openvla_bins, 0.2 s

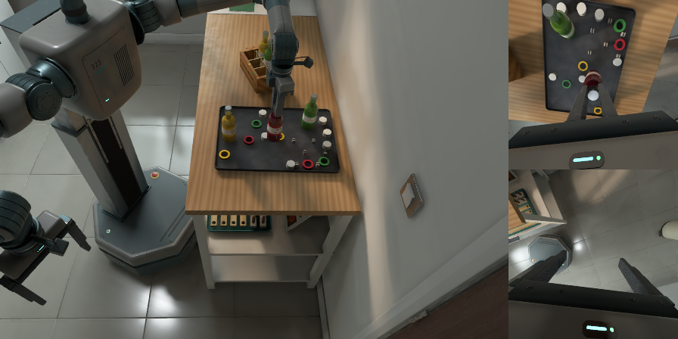R -432 230 794, -4 59 81, -45 71 -54, 128. L 80 -210 1245, -4 59 80, 28 78 -56, 24. Base. Camera 1941, 4 -59 -80

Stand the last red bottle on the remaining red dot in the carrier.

128 128 128 128 128 128 255 121 93 142 129 128 128 0 128 128 128
